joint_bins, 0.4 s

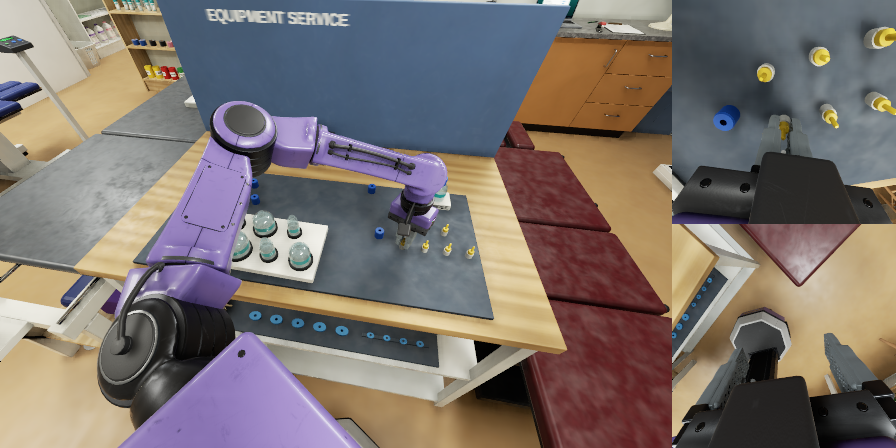R joints 136 73 66 120 -23 -127 96, 401 -300 212, 0 0 -100, -8 -100 0, 94. L joints 112 38 56 91 -48 -84 73, 547 200 37, 0 0 -100, 7 -100 0, 13. Torso joints 695. Base. Head 41 48. Camera 110 52 570, 51 44 -74, 65 -76 0

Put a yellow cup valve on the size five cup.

128 128 128 128 128 128 128 255 136 130 128 130 135 122 131 24 128 128 128 128 128 128
